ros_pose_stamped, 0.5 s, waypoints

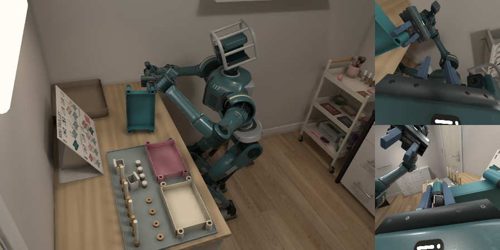R 452 39 263, 6 100 1, 100 -6 0, 24. L 382 91 361, -22 -90 -37, -63 -16 76, 34. Base. Camera 592 1320 1049, -20 -76 -61, -98 21 7
right_pose: {position: {x: 0.4521, y: 0.0388, z: 0.2627}, orientation: {x: -0.510, y: -0.483, z: -0.518, w: 0.488}}
right_gripper: {position: 0.0242}
left_pose: {position: {x: 0.3817, y: 0.0909, z: 0.3607}, orientation: {x: 0.754, y: -0.344, z: 0.106, w: 0.550}}
left_gripper: {position: 0.0345}
base: {forward: 0.0000, left: 0.0000, turn_left: 0.000}

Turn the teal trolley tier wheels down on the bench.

right_pose: {position: {x: 0.4516, y: 0.0393, z: 0.2631}, orientation: {x: -0.508, y: -0.485, z: -0.520, w: 0.486}}
right_gripper: {position: 0.0000}
left_pose: {position: {x: 0.4909, y: 0.1153, z: 0.2928}, orientation: {x: 0.729, y: -0.014, z: 0.112, w: 0.676}}
base: {forward: 0.0000, left: 0.0001, turn_left: 0.000}
